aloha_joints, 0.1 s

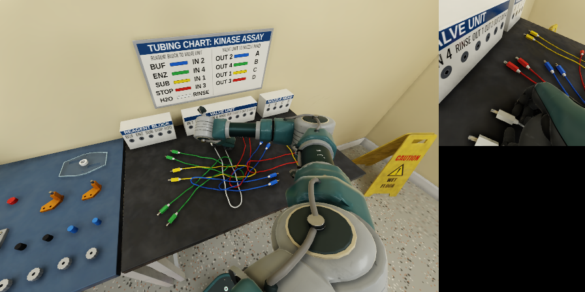R joints 58 65 -72 103 -137 102 -27, 502 -405 -4, 32 -5 -95, -34 -94 -7, 10, tips 17 29 107, 18 64 107, 6 43 74, -10 40 66, -22 39 60. Torso joints 666. Base. Head -41 46. Camera 113 -57 538, 53 -45 -72, -65 -76 0
[1.011, 1.135, -1.260, 1.803, -2.390, 1.786, -0.472, 0.10, 0.017, 0.029, 0.107, 0.018, 0.064, 0.107, 0.006, 0.043, 0.074, -0.010, 0.040, 0.066, -0.022, 0.039, 0.060, 0.666, 0.000, 0.000, 0.000, -0.707, 0.804]

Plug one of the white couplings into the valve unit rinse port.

[1.009, 1.130, -1.262, 1.792, -2.395, 1.778, -0.474, 0.10, 0.017, 0.029, 0.107, 0.017, 0.065, 0.108, 0.006, 0.044, 0.074, -0.010, 0.040, 0.066, -0.021, 0.039, 0.059, 0.665, 0.000, 0.000, 0.000, -0.707, 0.804]
